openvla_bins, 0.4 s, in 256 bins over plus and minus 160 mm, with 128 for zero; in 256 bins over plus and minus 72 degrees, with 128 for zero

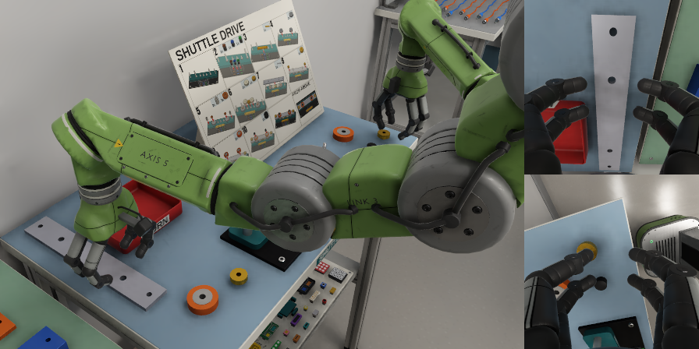R 313 -112 1168, -2 81 59, 65 46 -61, 40, tips 18 -28 146, 18 28 147, -18 28 147, -18 -28 147. L -238 147 826, -2 80 59, -57 48 -67, 53, tips 18 35 134, 18 -34 134, -18 -35 134, -18 34 134. Base. Camera 1530, 2 -80 -59

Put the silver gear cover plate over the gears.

128 128 128 128 128 128 81 128 128 128 128 128 128 128 128 128 128 128 128 130 151 143 128 128 128 109 128 128 128 128 128 128 128 128 128 128 128 128 128 128 128
